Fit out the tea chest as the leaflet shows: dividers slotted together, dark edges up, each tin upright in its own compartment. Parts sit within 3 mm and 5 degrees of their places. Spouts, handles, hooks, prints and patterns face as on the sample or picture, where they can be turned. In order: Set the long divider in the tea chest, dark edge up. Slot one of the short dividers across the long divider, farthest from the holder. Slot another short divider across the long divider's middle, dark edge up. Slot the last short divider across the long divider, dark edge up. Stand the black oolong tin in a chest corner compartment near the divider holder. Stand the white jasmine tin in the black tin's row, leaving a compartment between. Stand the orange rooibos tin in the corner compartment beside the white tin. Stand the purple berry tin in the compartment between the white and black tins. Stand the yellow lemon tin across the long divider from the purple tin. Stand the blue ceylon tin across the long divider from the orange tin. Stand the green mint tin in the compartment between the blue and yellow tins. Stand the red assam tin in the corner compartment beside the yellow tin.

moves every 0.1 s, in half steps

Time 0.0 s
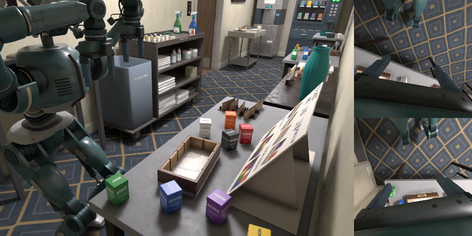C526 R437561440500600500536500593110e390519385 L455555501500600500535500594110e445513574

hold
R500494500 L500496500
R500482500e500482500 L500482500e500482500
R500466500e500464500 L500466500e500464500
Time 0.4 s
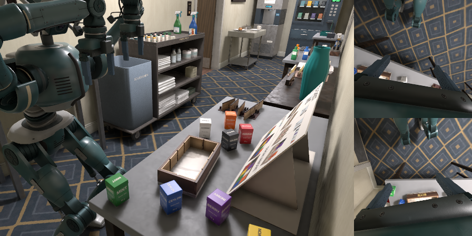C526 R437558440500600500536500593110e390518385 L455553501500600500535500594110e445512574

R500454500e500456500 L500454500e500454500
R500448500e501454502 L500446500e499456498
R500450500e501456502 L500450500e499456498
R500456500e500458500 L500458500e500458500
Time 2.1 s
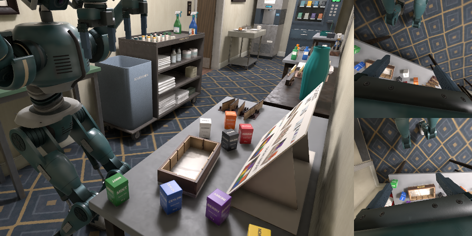C526 R442539438500600500538500593110e393497384 L461533498500600500537500593110e452491572

B547510477
B554512473
B559513470
B562513469
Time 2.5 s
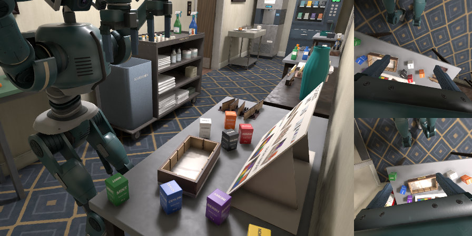C526 R462539428500600500546500589110e407497378 L486534486500600500545500589110e480491562

B561512470
B559512471
B553511473
B545510477
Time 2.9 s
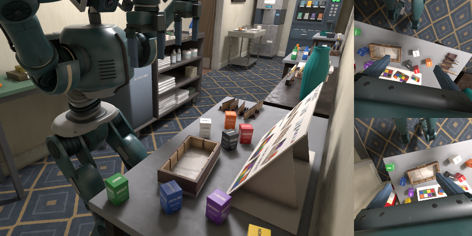C526 R481539416500600500553500585110e422497371 L510534471500600500552500585110e512491547

B534508483
B522505489
B510502495
hold
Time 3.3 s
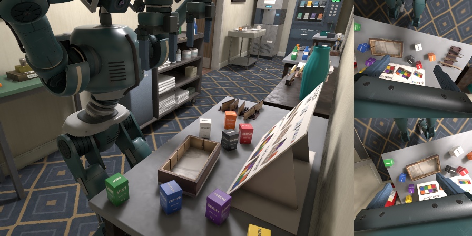C526 R487539411500600500555500583110e429497367 L518534466500600500555500584110e524491540

hold
hold
hold
hold
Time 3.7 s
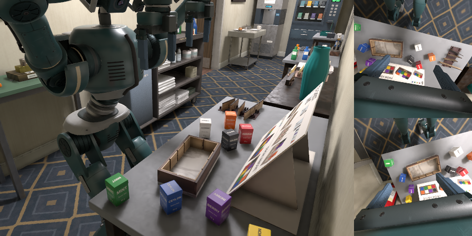C526 R487539411500600500555500583110e428497367 L517534466500600500555500584110e524491540

hold
R494508485 L512510509500500500460
R485520466 L527524520500496500460
R474532442 L545542534500488500460
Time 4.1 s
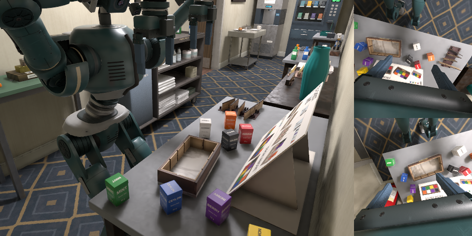C526 R485542407500600500555500583110e426499365 L521537469500600500553500585095e525493542

R467542422e443542457 L562556546500480500460e515542551
R462548411e432550459 L569562553500468500460e512546556
R460550410e430556463 L572564556500458500460e511550554
R458552407e429560468 L575568557500454500460e508552551
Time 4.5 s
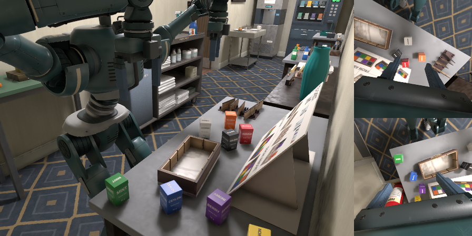C526 R476553388500600501555499583110e412510356 L537551481500600500529500596059e529503554

R460552405e429560475 L576568558502454499460e507554547
R460552405e431560481 L575568557502456499500e512566543
R460554405e433558487 L575566557500454500500
R459554408497500500500e438554494 L575566557500454500500
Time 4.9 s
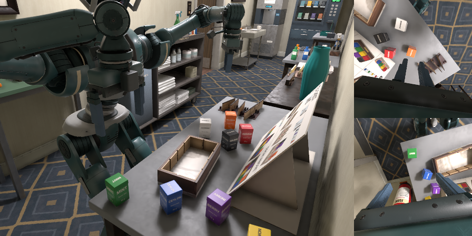C526 R467565367500600501555500583110e398523352 L553566493499600500495500600023e530517564

R462552411e444550499 L576566558502454499500e503558530
R467548425e457540502 L575566557502454499500e503560525
R476542441 L576568558502454499500e500554523
R483532460 L576568558500454497500
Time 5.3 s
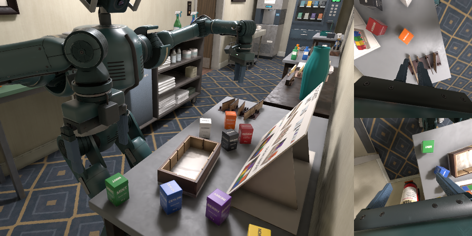C526 R460575352500600500555500583110e388532352 L569580506499600500461500592023e531529569

R490522477 L575566557499454498500
R497512490 L575566557500454500500
L573568555502456499500
R500500500 L572566553500460497500
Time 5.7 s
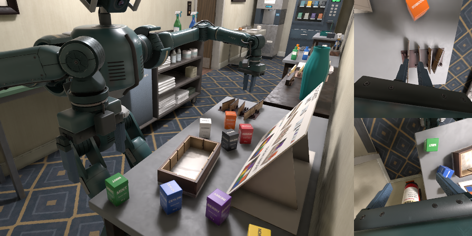C526 R459577350500600500555500583110e386534352 L585595518500600500433499574023e531534570

L571564552500466497500e515522486
L561558545502478499500e517522482
L547550533500490500500
L532536519
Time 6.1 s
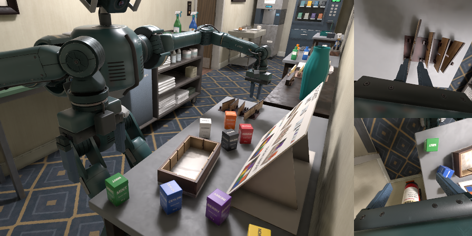C526 R459577350500600500555500583110e386534352 L597607527499600500423499564023e534538567

L518524511
L508512504
L503504500
hold
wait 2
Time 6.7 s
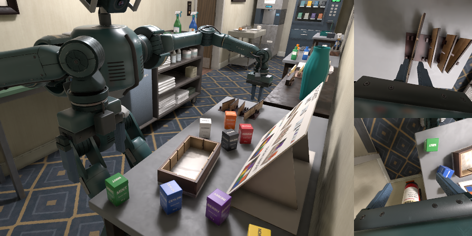C526 R459577350500600500555500583110e386534352 L599610528500600500423500564023e535539566

L500518500
L500536500
L501544502
L500542500
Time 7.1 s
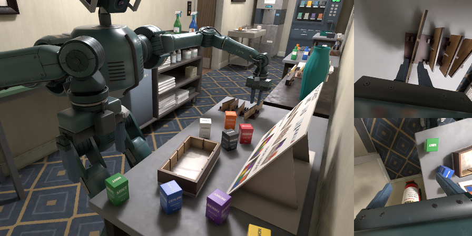C526 R459577350500600500555500583110e386534352 L599616528500600500423499564023e536541565

L500534500
L500524500499500498477
L500512500
hold
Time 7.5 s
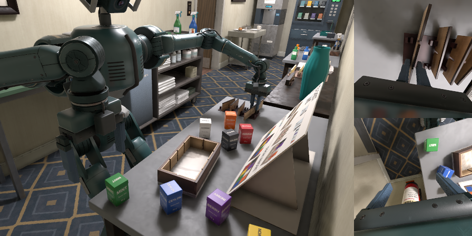C526 R459577350500600500555500583110e386534352 L599621528500600500423500564013e537542564

hold
hold
hold
L500496500
